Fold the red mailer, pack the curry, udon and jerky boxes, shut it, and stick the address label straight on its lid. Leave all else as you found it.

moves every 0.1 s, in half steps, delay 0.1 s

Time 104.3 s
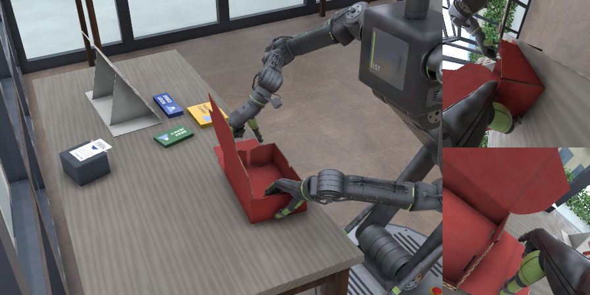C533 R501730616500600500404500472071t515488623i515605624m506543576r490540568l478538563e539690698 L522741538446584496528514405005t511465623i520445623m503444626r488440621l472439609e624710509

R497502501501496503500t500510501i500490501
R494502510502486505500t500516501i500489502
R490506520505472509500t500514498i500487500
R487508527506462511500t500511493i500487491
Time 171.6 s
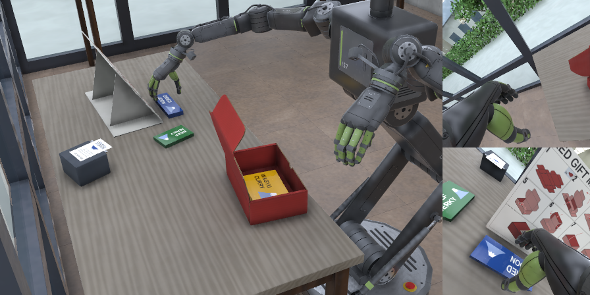C533 R431731709500600500409500458080t515499625i521594626m504594625r488595621l473592608e526669728 L560662491500600500578500563070t515496625i521411626m504410626r488411621l473408608e644651494

R502534501
R502524501
R502514501
hold
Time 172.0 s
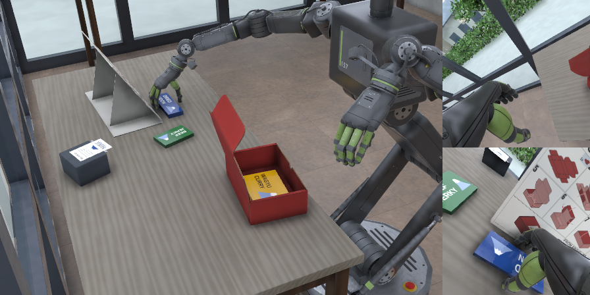C533 R431739708500600500409500458080t515499625i521594626m504594625r488595621l473592608e525672726 L560662491500600500578500563070t515496625i521411626m504410626r488411621l473408608e644651494

hold
hold
Rt500504500i500496500m500495500r500494500l499494501
Rl499494501
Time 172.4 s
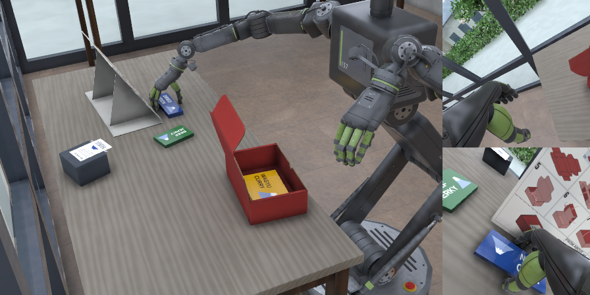C533 R431740708500600500409500458080t515499625i521594626m504594625r488595621l473592608e525673726 L560662491500600500578500563070t515496625i521411626m504410626r488411621l473408608e644651494

Rt500504500i500496500m500495500r500494500l499496500
Rt500504500i500496500m500495500r500495500l499501499
Rt500504500i500496500m500495500r500495500l499502498
Rt500504500i500496500m500495500r500495500l499503498
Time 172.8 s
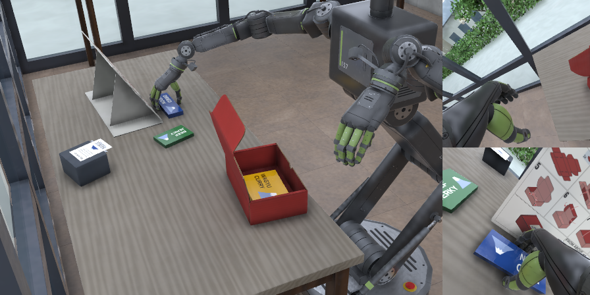C533 R431740708500600500409500458066t515506625i521588626m504586625r488586621l473584611e525673726 L560662491500600500578500563070t515496625i521411626m504410626r488411621l473408608e644651494

Rt500504500i500496500m500495500r500495500
Rt500504500i500496500m500495500r500495500l500497500
Rt500504500i500496500m500495500r500495500l500495500
Rt500499500i500496500m499500500r499500500l500495500
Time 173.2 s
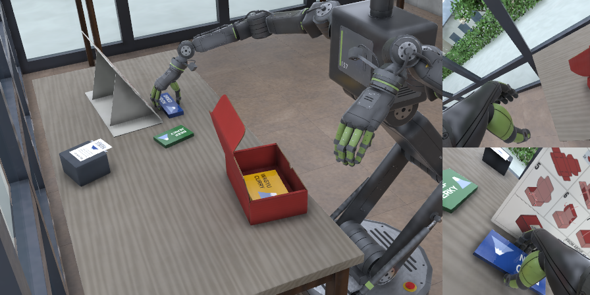C533 R431739708500600500409500458059t515509625i521583626m504582625r488581621l473583609e525673726 L560662491500600500578500563070t515496625i521411626m504410626r488411621l473408608e644651494

Ri500495500r500501500l500496500
Ri500495500m500501500l500495500
Rt500505500i500499500m500498500r500499500l500499500
Rt501513499i500497499m500496499
Rt501520498i500493499m500495499r500498500
Ri500491499r500498500
